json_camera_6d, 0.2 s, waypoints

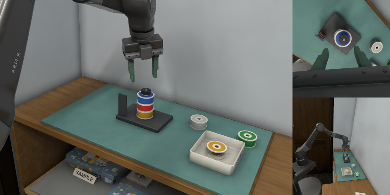R -8 -69 941, 3 81 58, 96 -18 20, 60. Base. Camera 1311, 5 -90 -44
{"arm": {"position": [-0.008, -0.069, 0.941], "rotation": [-0.265, -0.554, 0.789, 0.964, -0.176, 0.200], "gripper": 0.060}, "base": [0.000, 0.000, 0.000]}

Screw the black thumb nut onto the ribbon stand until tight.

{"arm": {"position": [-0.016, -0.078, 0.916], "rotation": [-0.272, -0.634, 0.724, 0.958, -0.251, 0.140], "gripper": 0.060}, "base": [0.000, 0.000, 0.000]}
